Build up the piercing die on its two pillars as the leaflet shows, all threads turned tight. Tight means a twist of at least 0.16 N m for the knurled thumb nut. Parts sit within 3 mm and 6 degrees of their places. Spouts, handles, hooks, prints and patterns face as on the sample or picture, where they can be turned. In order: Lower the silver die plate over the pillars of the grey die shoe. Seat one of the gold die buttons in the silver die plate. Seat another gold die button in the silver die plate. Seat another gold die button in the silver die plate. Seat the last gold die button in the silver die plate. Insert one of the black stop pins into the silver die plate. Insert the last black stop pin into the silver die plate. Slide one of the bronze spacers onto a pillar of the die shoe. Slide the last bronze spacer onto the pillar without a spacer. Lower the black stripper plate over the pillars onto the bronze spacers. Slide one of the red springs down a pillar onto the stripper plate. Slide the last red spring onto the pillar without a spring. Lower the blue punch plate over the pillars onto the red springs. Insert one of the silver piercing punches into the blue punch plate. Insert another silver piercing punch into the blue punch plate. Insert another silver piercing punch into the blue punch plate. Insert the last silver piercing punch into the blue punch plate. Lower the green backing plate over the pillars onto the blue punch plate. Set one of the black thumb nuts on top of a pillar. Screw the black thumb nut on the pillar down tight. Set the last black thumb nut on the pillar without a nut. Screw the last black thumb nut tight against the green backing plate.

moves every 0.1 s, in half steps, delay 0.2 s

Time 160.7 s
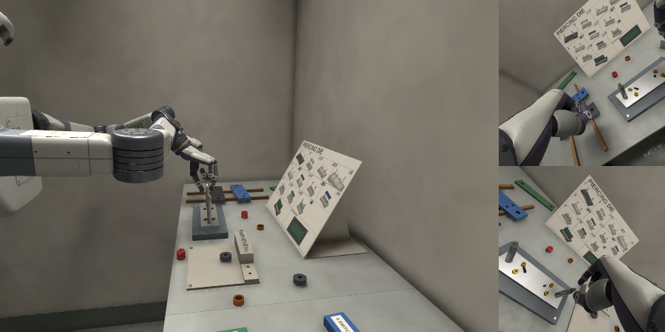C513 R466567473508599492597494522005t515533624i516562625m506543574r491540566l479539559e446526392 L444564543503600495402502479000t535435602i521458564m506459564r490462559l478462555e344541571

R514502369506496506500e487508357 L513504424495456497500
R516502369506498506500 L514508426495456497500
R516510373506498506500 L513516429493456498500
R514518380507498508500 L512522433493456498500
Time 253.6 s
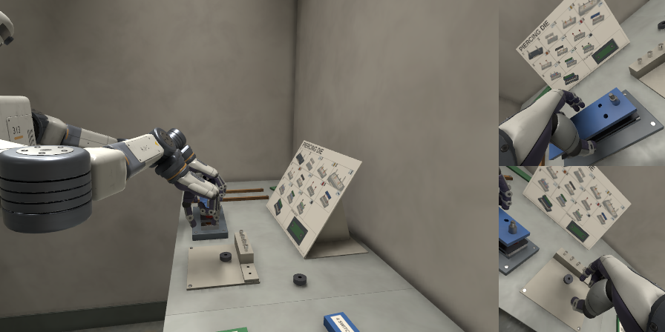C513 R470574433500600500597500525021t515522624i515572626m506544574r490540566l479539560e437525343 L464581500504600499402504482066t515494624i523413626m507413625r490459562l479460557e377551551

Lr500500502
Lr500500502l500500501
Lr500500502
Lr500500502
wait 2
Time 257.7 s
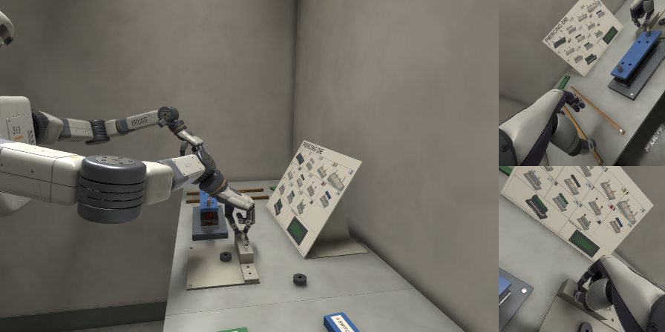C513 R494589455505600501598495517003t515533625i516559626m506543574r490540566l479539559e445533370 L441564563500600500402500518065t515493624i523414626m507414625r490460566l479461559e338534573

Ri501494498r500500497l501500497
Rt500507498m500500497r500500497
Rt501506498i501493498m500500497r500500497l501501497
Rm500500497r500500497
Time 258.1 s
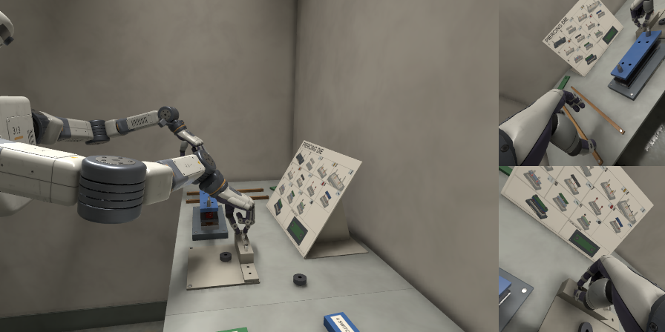C513 R494589455505600501598495517000t515536624i516558625m506544571r490540563l479539557e445533370 L441564563500600500402500518065t515493624i523414626m507414625r490460566l479461559e338534573

Rm500500497r500500497l500500498
Rm500500497r500501497l500500498
R500494500
R500486500m500500497l500501499
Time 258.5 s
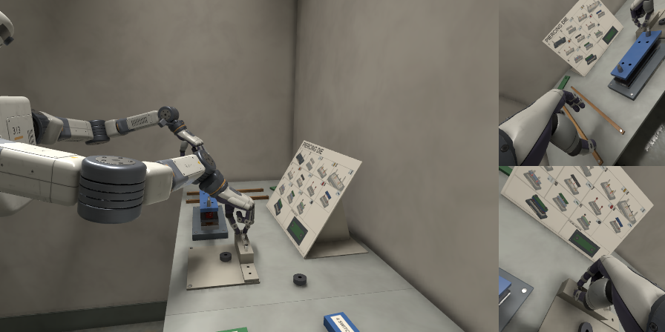C513 R494589455505600501598495517000t515536624i516558625m506544567r490540560l479539554e445533370 L441564563500600500402500518065t515493624i523414626m507414625r490460566l479461559e338534573

R500468500
R500446500m500501499r500501499l500501499
R492428513e506460504
R478424535
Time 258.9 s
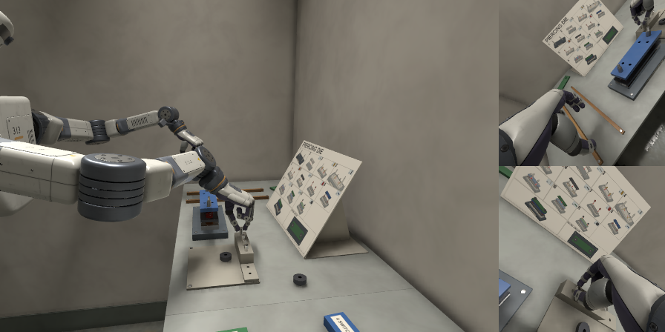C513 R494584455505600501598495517000t515536624i516558625m507544565r490541558l478541553e445531369 L441564563500600500402500518065t515493624i523414626m507414625r490460566l479461559e338534573

R461436563
R450456586
R443474596 L500500500
R440480601e500488592
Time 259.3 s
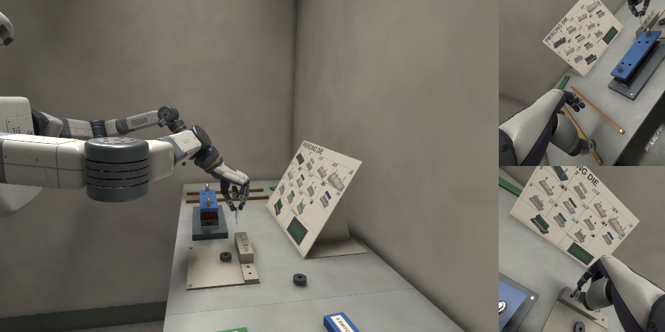C513 R486572467505600501598495517000t515536624i516558625m507545565r490542558l478541552e446525377 L441564563500600500402500518065t515493624i523414626m507414625r490460566l479461559e338534573

R440480599e496484598
R438480600e490486600
R438482600e485488602
R438482602
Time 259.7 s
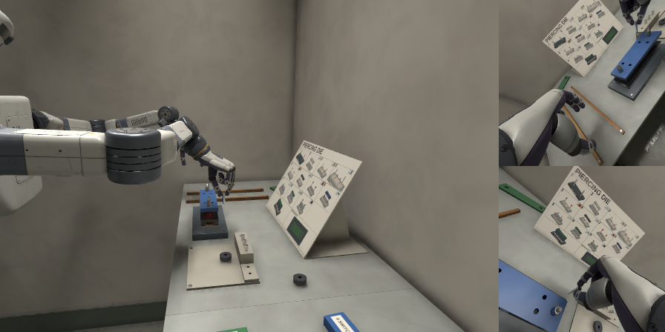C513 R475568485505600500598495517000t515536624i516558625m507545565r490542558l478541552e446523395 L441564562500600500402500518065t515493624i523414626m507414625r490460566l479461559e338534573

R440482601
R439482597
R448484586
R458492566
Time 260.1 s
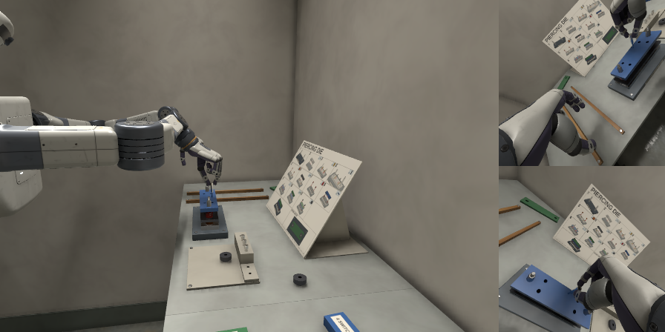C513 R464565504505600500598495517000t515536624i516558625m507545565r490542558l478541552e441522414 L441564562500600500402500518065t515493624i523414626m507414625r490460566l479461559e338534573

R474502544e479492540
R488512521e490498520
R497514505
R500510500
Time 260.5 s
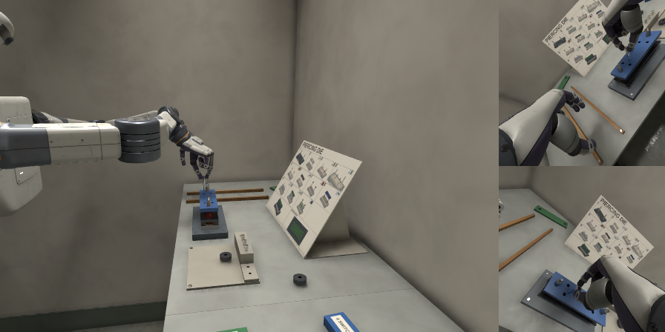C513 R459565512505600500598495517000t515536624i516558625m507545565r490542558l478541552e437520424 L441564563500600500402500518065t515493624i523414626m507414625r490460566l479461559e338534573

hold
hold
hold
hold
hold
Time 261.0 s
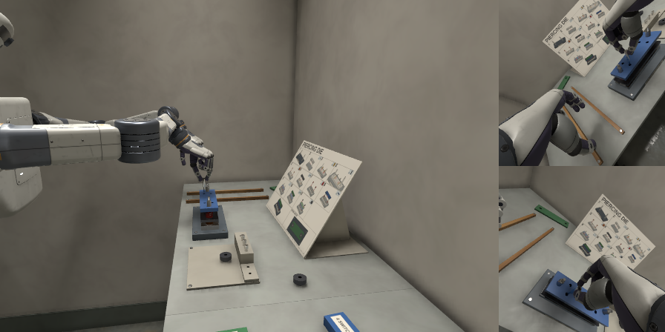C513 R459566512505600501598495517000t515536624i516558625m507545565r490542558l478541552e437521424 L441564562500600500402500518065t515493624i523414626m507414625r490460566l479461559e338534573

hold
R502502499
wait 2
R500500500
hold
R498500501
R498502501
R498504501
R498506501
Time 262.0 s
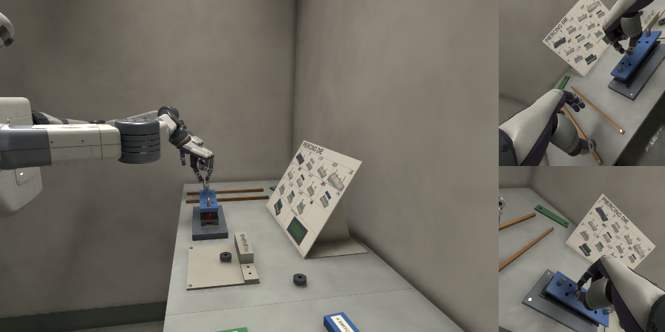C513 R459567512505600501598495517000t515536624i516558625m507545565r490542558l478541552e437522423 L441564562500600500402500518065t515493624i523414626m507414625r490460566l479461559e338534573

R498508501
R498510501
R500508500
hold
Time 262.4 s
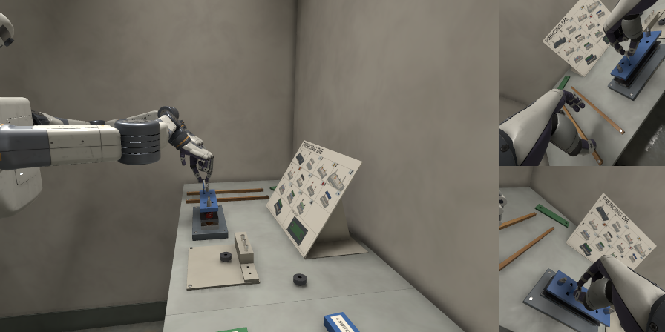C513 R459568512505600501598495517000t515536624i516558625m507545565r490542558l478541552e437522424 L441564562500600500402500518065t515493624i523414626m507414625r490460566l479461559e338534573

hold
hold
R500512500
R500522500
R500530500
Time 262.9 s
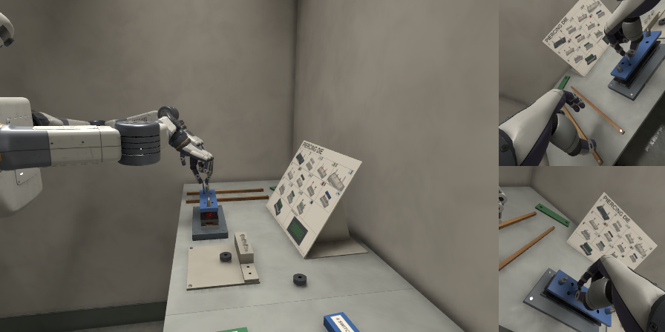C513 R459570512505600501598495517000t515536624i516558625m507545565r490542558l478541552e437523424 L441564562500600500402500518065t515493624i523414626m507414625r490460566l479461559e338534573

R500528500
R500528500
R500526500
R500520500
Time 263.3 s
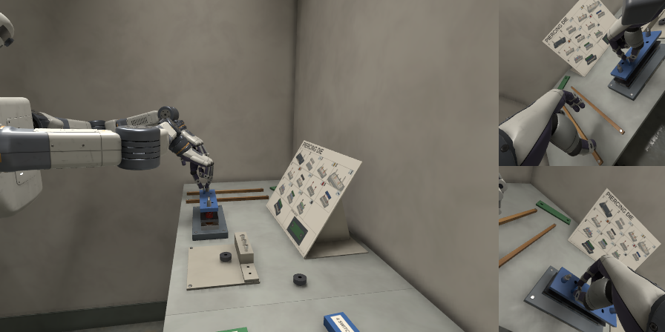C513 R459574512505600501598495517000t515536624i516558625m507545565r490542558l478541552e436526424 L441564562500600500402500518065t515493624i523414626m507414625r490460566l479461559e338534573

R500514500
R500508500
hold
hold
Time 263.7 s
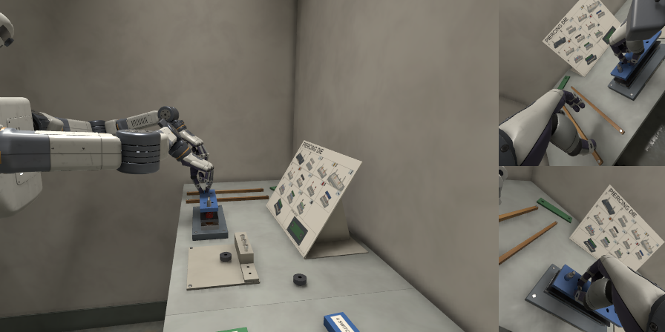C513 R459577512505600501598495517000t515536624i516558625m507545565r490542558l478541552e436528424 L441564562500600500402500518065t515493624i523414626m507414625r490460566l479461559e338534573

hold
Rt501503499i501497499
Rt499500500i500499500
Rt500498500i500502500
Rt500496500i499504500
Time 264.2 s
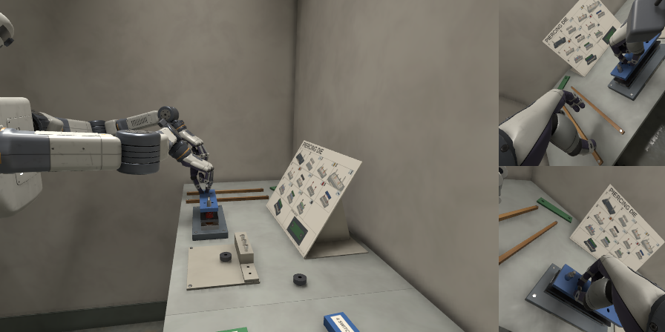C513 R459577512505600501598495517002t515535624i516558625m507545565r490542558l478541552e436528424 L441564562500600500402500518065t515493624i523414626m507414625r490460566l479461559e338534573

hold
Rt500497500m500500501r500500501l500500501
Rm500498504r500498503l500500503
Ri500501500m500499503r500497504l500499503
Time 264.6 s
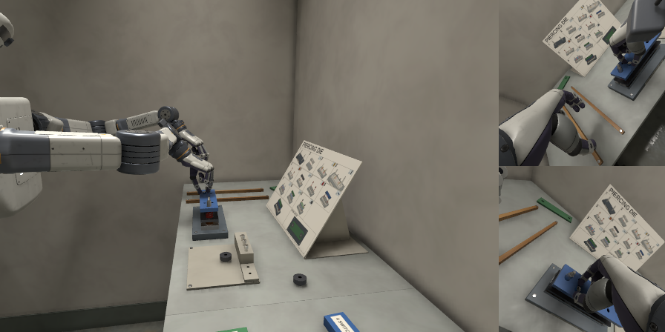C513 R459577512505600501598495517007t515531624i515562625m507545565r490541558l478541553e436528424 L441564562500600500402500518065t515493624i523414626m507414625r490460566l479461559e338534573

Rr500499505l500500503
Rm500500502l500500502
Rr500501503
Rm500500502r500501503l501499503
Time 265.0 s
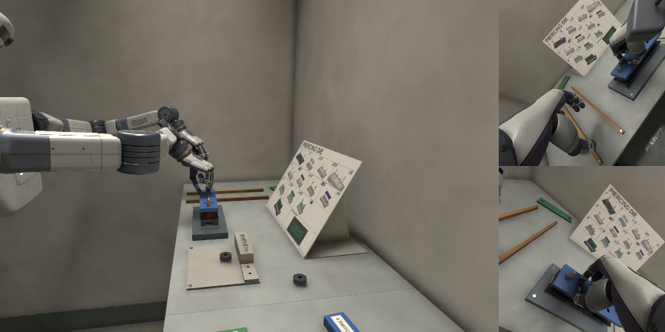C513 R459577512505600501598495517007t515531624i516563625m507543569r490540564l478541557e436528424 L441564562500600500402500518065t515493624i523414626m507414625r490460566l479461559e338534573

Rm500500502
R501496497t500498500i500502500m500500502l501499502
R505476490500498500500m500500502
R513454477500494500500m500500502
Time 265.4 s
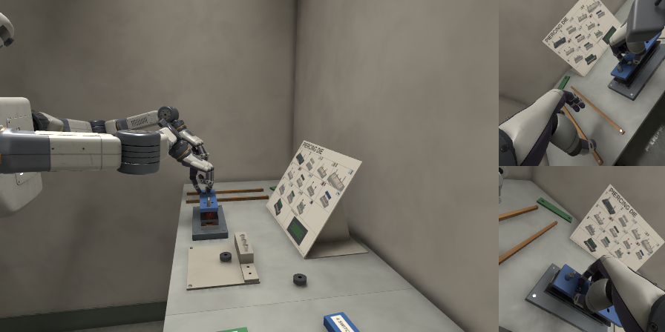C513 R459577512505600501598495517008t515530624i516563625m507543571r490541566l479539559e436528423 L441564562500600500402500518065t515493624i523414626m507414625r490460566l479461559e338534573

R530444448500488500500m499500502e532468435
R546450420500482500500m499500502e541472405
R556464400501480502500e543478379
R558476395501478502500e535486375
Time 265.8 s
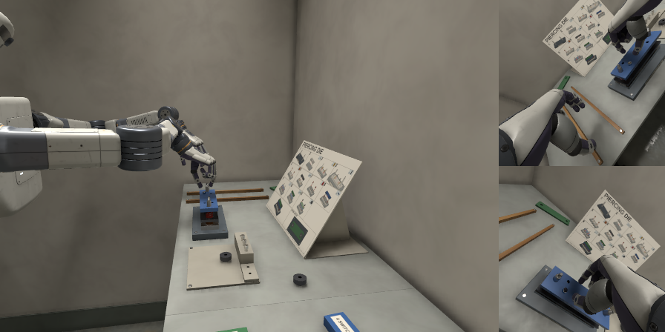C513 R464569504505600501597495524010t515529624i516565625m506543573r490541566l479539559e441523413 L441564563500600499402500518065t515493624i523414626m507414625r490460566l479461559e338534573

R560486392500478500500i499500500
R560490394500476500500
R558500393500476500500
R560506392500476500500
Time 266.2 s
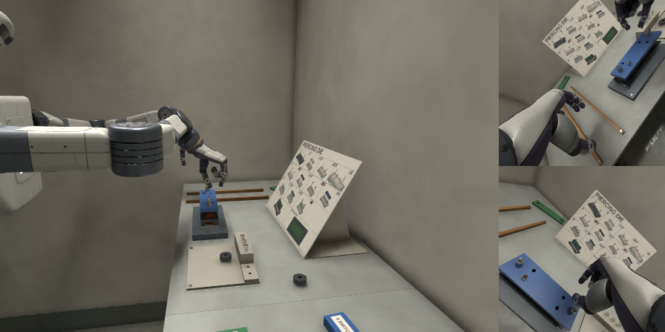C513 R475565484505600502593495537010t515529624i515565625m506543574r490541566l479539559e447522390 L441564562500600500402500518065t515493624i523414626m507414625r490460566l479461559e338534573

R558518395500478500500e492510391
R558532399500478500500e486512397
R553550405498476501500
R549564413500476500500
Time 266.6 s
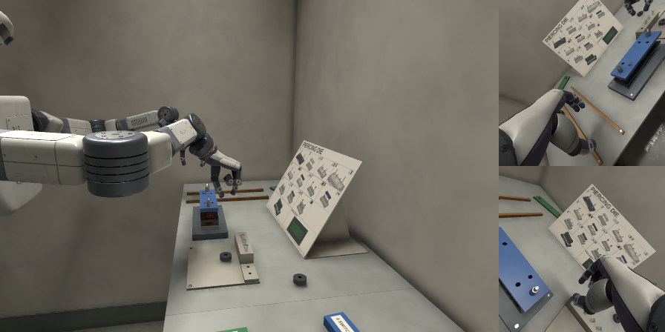C513 R487569462504600503585495553010t515529624i515565625m506543574r490541566l479539559e445524368 L441564562500600500402500518065t515493624i523414626m507414625r490460566l479461559e338534573

R541566426500480500500
R533562441500484500500
R520548464500490500500
R510538484
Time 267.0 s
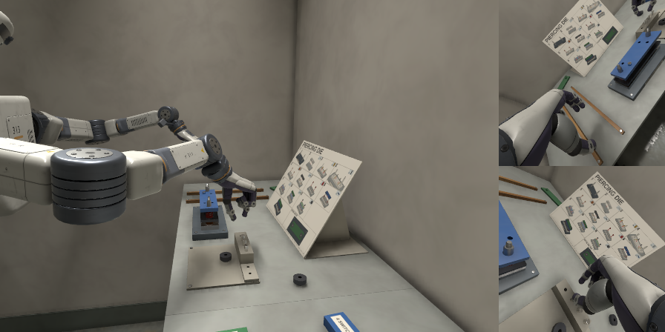C513 R494580449504600503578495562010t515529624i515565625m506543574r490541566l479539559e442529355 L441564562500600500402500518065t515493624i523414626m507414625r490460566l479461559e338534573

R501522497
R500510500
hold
R500500500
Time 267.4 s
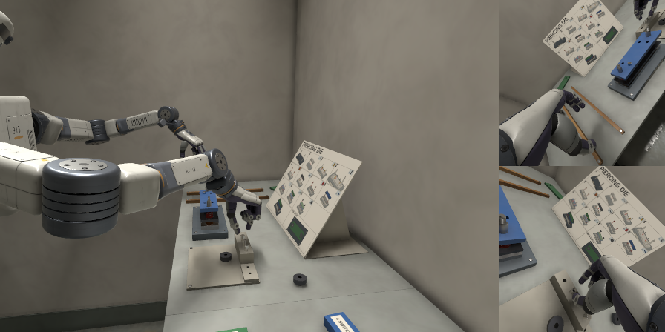C513 R495585447504600503577495564010t515529624i515565625m506543574r490541566l479539559e441532354 L441564562500600500402500518065t515493624i523414626m507414625r490460566l479461559e338534573

hold
R500504500
R500510500
R500518500
R502522499
R500520500t500501500i500498500
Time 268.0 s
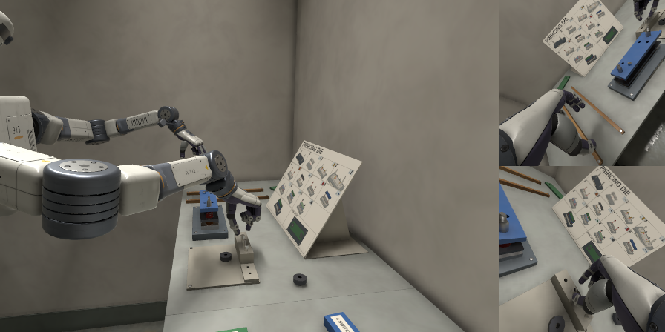C513 R495586447504600503577495564010t515529624i515565625m506543574r490541566l479539559e441533354 L441564562500600500402500518065t515493624i523414626m507414625r490460566l479461559e338534573

R500514500t501506499i501494499m500500499r500500498l500500499
R500508500t500501500i500499500m500501500r499500500l500499500
Rt500505499i500495499m500501499r500500499l500500499
Rt500501501i500498501m500500501r500500501l500500501
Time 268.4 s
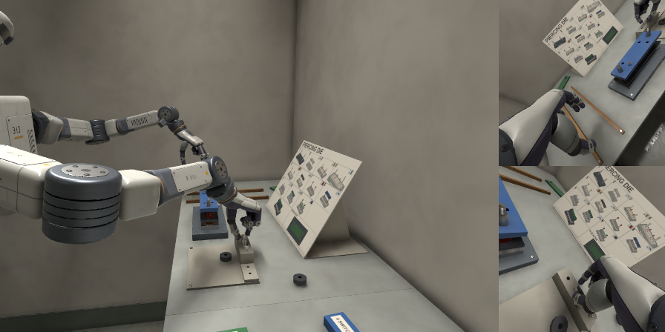C513 R495589447504600503577495564006t515532624i516562625m506543573r490540566l479539559e441534355 L441564562500600500402500518065t515493624i523414626m507414625r490460566l479461559e338534573

Rt500502499i500497499m501500500r500500499l500501500
Rt499502500i500497500m500500501r500500501l500500501
Rt500503500i501496500
Ri500497501
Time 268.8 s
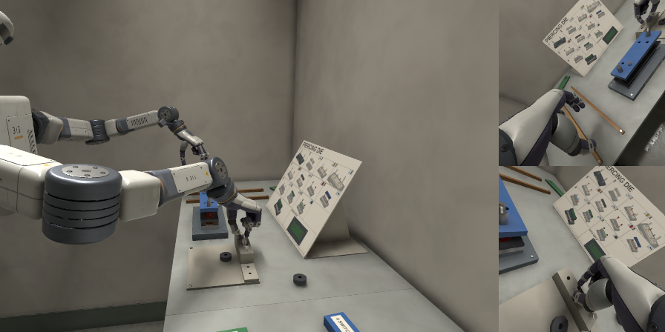C513 R495589447504600503577495564002t515534624i516559625m506544574r490540566l479539559e441534355 L441564562500600500402500518065t515493624i523414626m507414625r490460566l479461559e338534573

Rt500501500i500499500
Rt501505498i501495497m500500498r500500498l500500498
Ri501494497m500500497r500500497l501500497
Rt501508498i501493498m500500497r500500497
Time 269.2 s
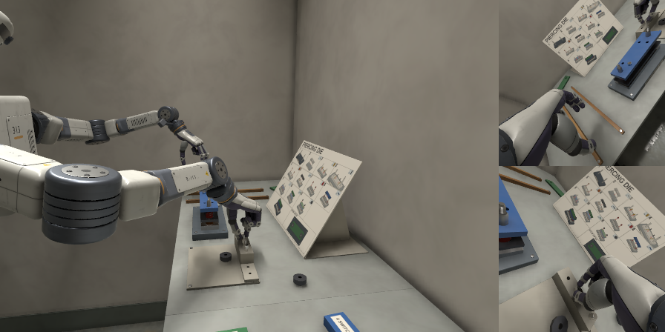C513 R495589447504600503577495564001t515535624i516557625m506544573r490540565l479539559e441534355 L441564562500600500402500518065t515493624i523414626m507414625r490460566l479461559e338534573

Rm500500497r500500497l501501497
Rm500500497r500500497
Rm500500497r500500497l500500498
Rm500500497r500500497l500500498
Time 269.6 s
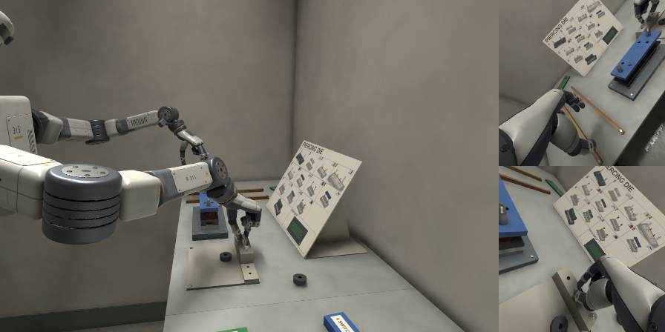C513 R495589447504600503577495564000t515536624i516557625m506544570r490540562l479540555e441534355 L441564562500600500402500518065t515493624i523414626m507414625r490460566l479461559e338534573

R500496500
R500488500m500500497r500501498l500501498
R500466500e504476499
R500440500
R494418513500496500500m500500499r499501499
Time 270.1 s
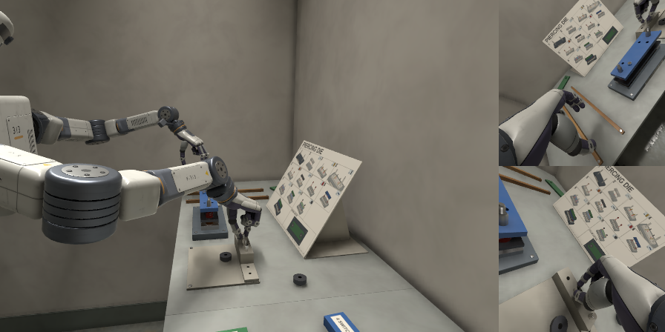C513 R495588447504600503577495564000t515536624i516557625m506544566r491541559l479540553e441533354 L441564562500600500402500518065t515493624i523414626m507414625r490460566l479461559e338534573

R483408537500490500500
R469414567500484500500
R460428591500480500500
R452450606498476501500e520476575
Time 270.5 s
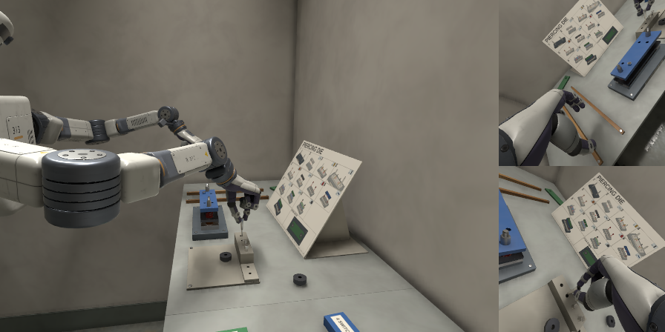C513 R492571453504600503573495568000t515536624i516557625m506544565r490542558l479541552e443526357 L441564562500600500402500518065t515493624i523414626m507414625r490460566l479461559e338534573

R450466613500472500500e519480584
R447480616500472500500e514488590
R447492616500474500500e510496589 Le500504500
R447496616500474500500e505498595
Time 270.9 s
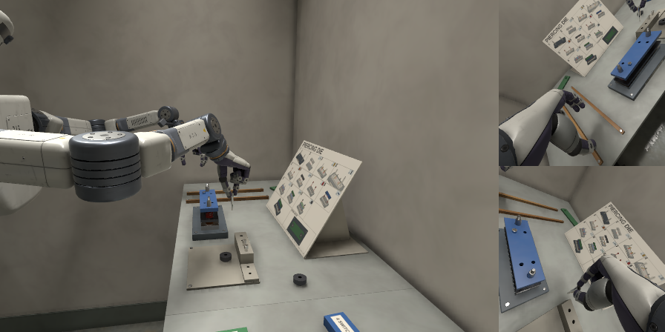C513 R484564471503600503563495578000t515536624i516557625m506544565r490542558l479541552e446522372 L441564562500600500402500518065t515493624i523414626m507414625r490460566l479461559e338533573

R447502616500472500500e500504599
R447498616503474501500e495504601
R445500617503474501500e489502602
R452502604502478499500
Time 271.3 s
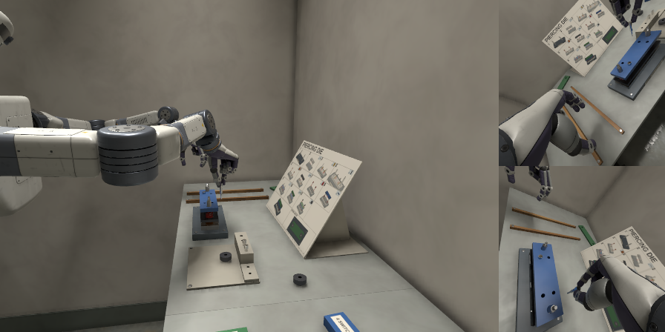C513 R475563493502600503548496588000t515536624i516557625m506544565r490542558l479541552e446522391 L441564562500600500402500518065t515493624i523414626m507414625r490460566l479461559e338534573

R463504581499482498500
R477508554500490500500
R488516527
R496518508
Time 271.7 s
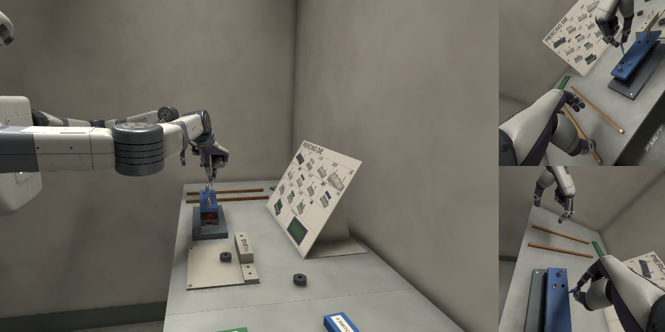C513 R466564512502600504535496594000t515536624i516557625m506544565r490542558l479541552e444523406 L441564563500600500402500518065t515493624i523414626m507414625r490460566l479461559e338534573

R500512500502500499500
hold
hold
hold
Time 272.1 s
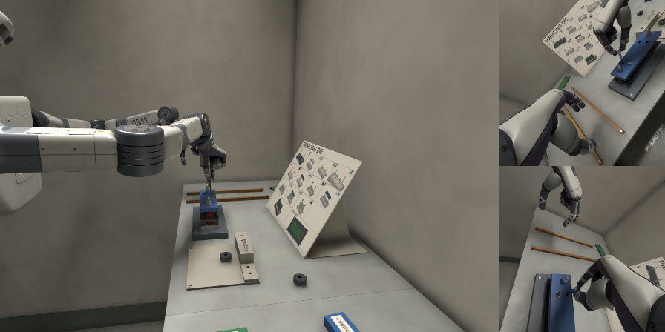C513 R465566513501600504535495594000t515536624i516557625m506544565r490542558l479541552e443524407 L441564562500600500402500518065t515493624i523414626m507414625r490460566l479461559e338534573

R500500500
R500504500
R500506500
R500508500
R500508500
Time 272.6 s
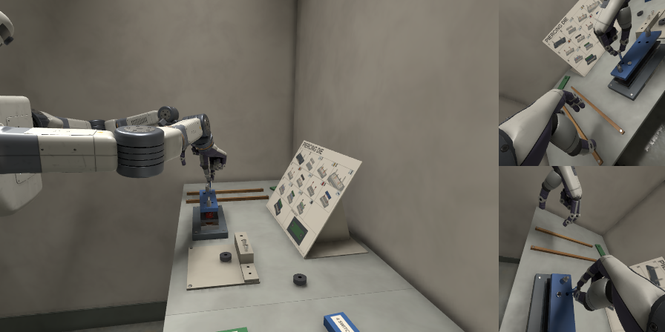C513 R465567513501600505535495594000t515536624i516557625m506544565r490542558l479541552e443525407 L441564562500600500402500518065t515493624i523414626m507414625r490460566l479461559e338534573

R500508500
hold
R500502500
hold
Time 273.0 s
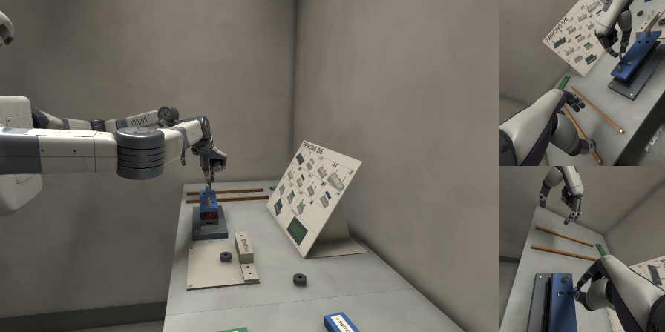C513 R465568513501600505535495594000t515536624i516557625m506544565r490542558l479541552e443526407 L441564562500600500402500518065t515493624i523414626m507414625r490460566l479461559e338534573

hold
R500510500
R500522500
R500530500
R500530500
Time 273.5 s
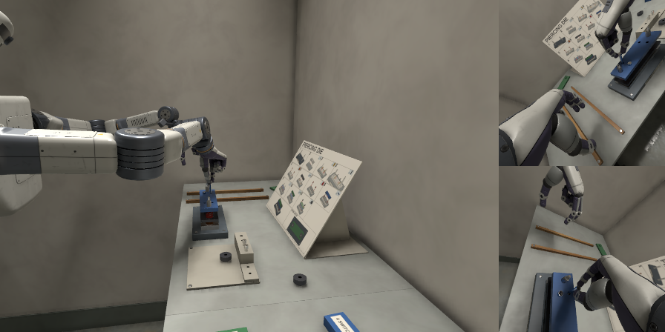C513 R465571513501600505535495594000t515536624i516557625m506544565r490542558l479541552e443527407 L441564562500600500402500518065t515493624i523414626m507414625r490460566l479461559e338534573

R500528500
R500526500
R500520500
R500516500
